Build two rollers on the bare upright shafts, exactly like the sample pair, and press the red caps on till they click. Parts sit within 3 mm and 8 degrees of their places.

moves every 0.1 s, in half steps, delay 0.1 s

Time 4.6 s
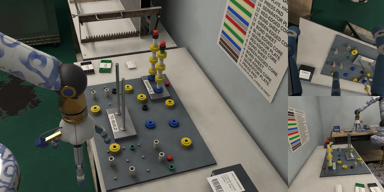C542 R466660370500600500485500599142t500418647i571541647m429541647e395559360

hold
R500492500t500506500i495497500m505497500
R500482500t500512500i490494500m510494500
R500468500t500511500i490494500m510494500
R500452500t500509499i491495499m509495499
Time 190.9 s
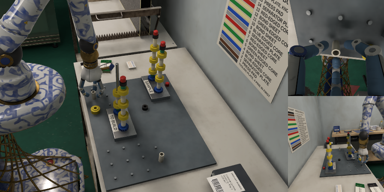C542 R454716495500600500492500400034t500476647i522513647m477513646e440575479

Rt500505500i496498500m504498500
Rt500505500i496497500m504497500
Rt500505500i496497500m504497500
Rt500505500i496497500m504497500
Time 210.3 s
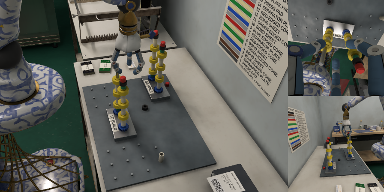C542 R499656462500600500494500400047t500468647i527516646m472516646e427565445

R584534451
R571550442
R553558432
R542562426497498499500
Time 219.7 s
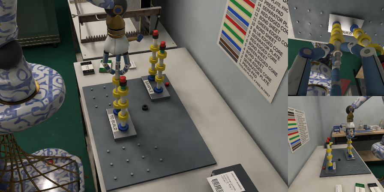C542 R483663468500600500493500400017t500487646i516510646m485509646e415560450

R502478499t500489500i508504500m493504500
R506468498t500484501i512507501m488507501
R515468489t500485500i512507500m488507500
R527476482i507504500
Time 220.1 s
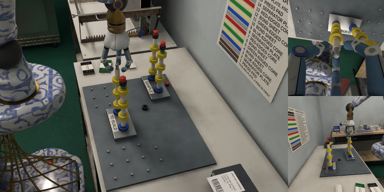C542 R485657467500600500493500400042t500471647i526515646m475514647e413560451

R544498481t500496500i502501500
R557524487
R566552496t500499500
R567572509
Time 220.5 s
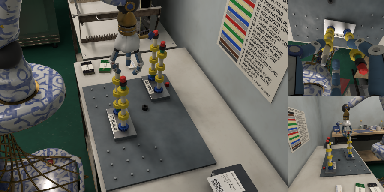C542 R496661465499600500493500400050t500467647i528517646m471517646e426565445

R559584521
R551588528e578552495
R541590535e572552502
R532594539e566552513
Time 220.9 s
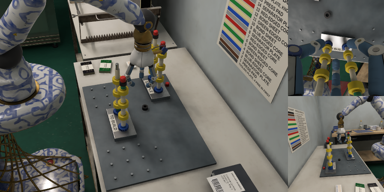C542 R508680470499600500493500400050t500467646i528516646m471517646e444576444

R522596543e559550521
R514594544e554550525
R506594539e548550525
R503590532e542548523
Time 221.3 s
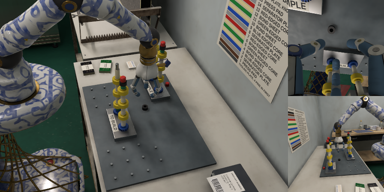C542 R512701479499600500493500400050t500467646i528516646m471517646e456588449

R500574520e532540519
R499554509e523530512
R499528503
R500508500
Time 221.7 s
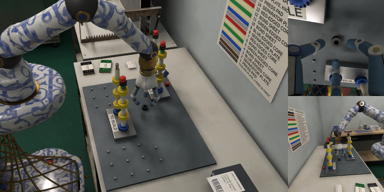C542 R512713481500600500493500400050t500467646i528516646m471517646e461594452

hold
hold
R500510500t500502500i498499500m502499500
R501520502t500505500i496498500m504498500
